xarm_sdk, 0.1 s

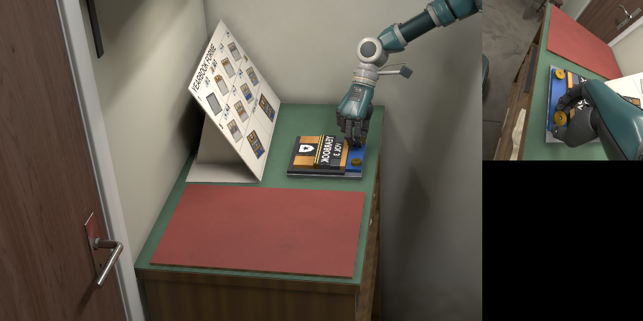R 366 -435 37, 0 -1 -100, 51 86 -1, 22, tips 15 27 124, 24 64 125, 6 65 125, -10 40 66, -21 39 60. Base. Camera 475 1349 1096, 9 -85 -52, -99 -6 -9
arm.set_servo_cartesian([365.6, -434.5, 36.8, -179.7, 0.1, 149.2])
arm.set_gripper_position(196)
arm.move_thumb(15.3, 27.2, 124.2)
arm.move_index(23.8, 63.9, 125.0)
arm.move_middle(6.5, 64.8, 125.2)
arm.move_ring(-9.9, 39.9, 65.8)
arm.move_little(-21.5, 38.8, 59.9)
base.move(0.0, 0.0, 0.0)

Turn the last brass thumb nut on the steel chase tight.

arm.set_servo_cartesian([366.3, -434.3, 35.9, -179.7, 0.0, 140.7])
arm.set_gripper_position(198)
arm.move_thumb(15.3, 25.7, 124.2)
arm.move_index(23.8, 59.9, 125.0)
arm.move_middle(6.5, 66.1, 125.1)
arm.move_ring(-9.9, 40.1, 65.5)
arm.move_little(-21.3, 38.8, 60.0)
